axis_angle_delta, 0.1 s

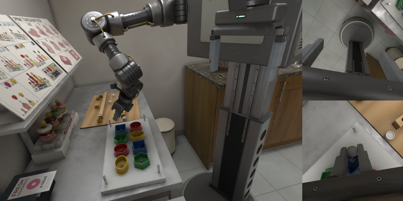R 424 -363 100, 27 -46 -85, -86 -50 0, 20. L 322 138 396, 0 0 -100, 0 -100 0, 110. Base. Camera 681 302 506, -52 -73 -44, -79 61 -8

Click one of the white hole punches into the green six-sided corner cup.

right position: 0.9 6.2 0.0; rotation: 0.00 0.02 1.00 0.5; gripper: 0.0
left position: 0.0 -0.1 0.0; rotation: -0.83 -0.53 -0.16 0.1
base: 0.0 0.0 0.0
